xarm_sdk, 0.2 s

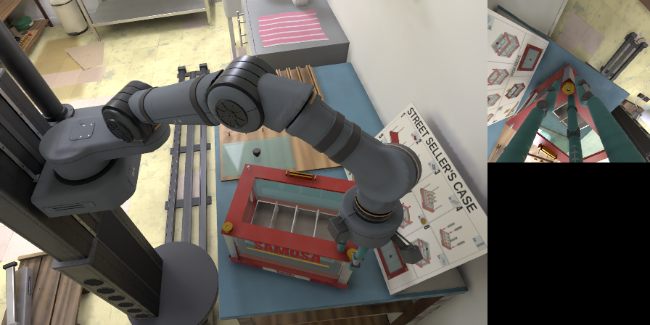R 632 -241 198, 0 0 -100, -26 -96 0, 37. Base. Camera 441 -501 875, -3 63 -77, 99 -8 -10
arm.set_servo_cartesian([631.7, -241.3, 198.3, -179.9, 0.2, -15.2])
arm.set_gripper_position(243)
base.move(0.0, 0.0, 0.0)

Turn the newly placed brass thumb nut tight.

arm.set_servo_cartesian([631.7, -241.3, 199.3, -179.9, 0.2, 14.8])
